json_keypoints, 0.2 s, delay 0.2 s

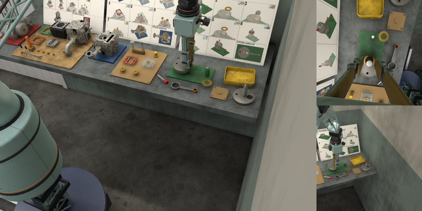R 650 -490 77, 0 0 -100, -100 -2 0, 41. Camera -331 -835 906, 60 32 -73, 40 -91 -7
{"arm": {"points": [650.7, -489.5, 196.8, 681.0, -489.1, 76.6, 619.5, -490.1, 76.9]}}

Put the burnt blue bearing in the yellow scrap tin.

{"arm": {"points": [649.0, -488.5, 196.9, 669.9, -488.7, 77.0, 629.4, -489.4, 76.8]}}
